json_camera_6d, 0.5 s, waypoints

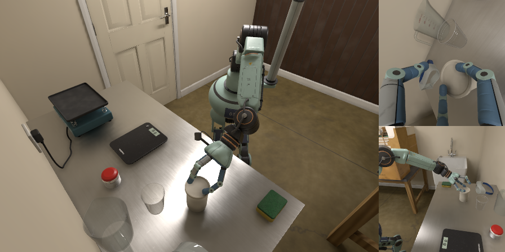R 22 177 690, -64 77 -2, 43 38 82, 60, tips 0 -38 146, 31 22 147, -32 22 147. Camera 733, -1 -74 -68
{"arm": {"position": [0.022, 0.177, 0.690], "rotation": [-0.635, -0.518, 0.573, 0.431, 0.377, 0.820], "gripper": 0.060, "thumb": [0.000, -0.038, 0.146], "index": [0.031, 0.022, 0.147], "middle": [-0.032, 0.022, 0.147]}}

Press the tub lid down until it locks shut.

{"arm": {"position": [0.022, 0.149, 0.664], "rotation": [-0.635, -0.520, 0.572, 0.442, 0.363, 0.821], "gripper": 0.068, "thumb": [0.000, -0.038, 0.146], "index": [0.032, 0.025, 0.147], "middle": [-0.034, 0.023, 0.147]}}
